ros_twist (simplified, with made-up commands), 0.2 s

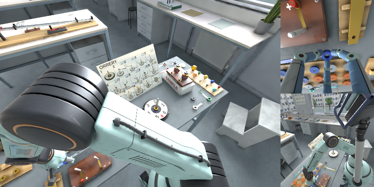R 324 412 893, 7 0 -100, 63 78 5, 24, tips 0 -20 146, 17 9 145, -17 10 146. Base. Camera 35 168 1541, 52 -34 -78, -55 -84 0

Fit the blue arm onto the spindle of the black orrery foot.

twist: {linear: {x: 0.000, y: -0.001, z: 0.048}, angular: {x: 0.00, y: 0.00, z: 0.00}}
gripper: {position: 0.009}
thumb: {thumb_x: 0.000, thumb_y: 0.000, thumb_z: 0.000}
index: {index_x: 0.000, index_y: 0.000, index_z: 0.000}
middle: {middle_x: 0.000, middle_y: 0.000, middle_z: 0.000}
cmd_vel: {linear: {x: 0.000, y: 0.000}, angular: {z: 0.00}}
